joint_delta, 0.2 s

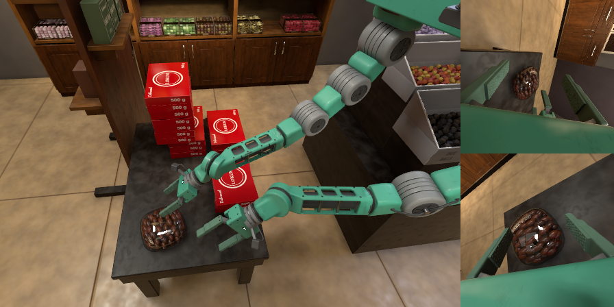R joints 3 33 6 44 -4 -38 -135, 771 -312 125, 76 -17 -63, -39 -89 -24, 104. L joints -30 19 27 43 -18 -42 124, 693 -80 180, 83 -14 -55, 49 -29 82, 104. Torso joints 39. Base. Camera 823 226 940, -34 -58 -74, -88 48 3

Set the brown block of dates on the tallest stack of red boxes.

R500493506517510483498500 L500495510507510488494500 T475 B500500500
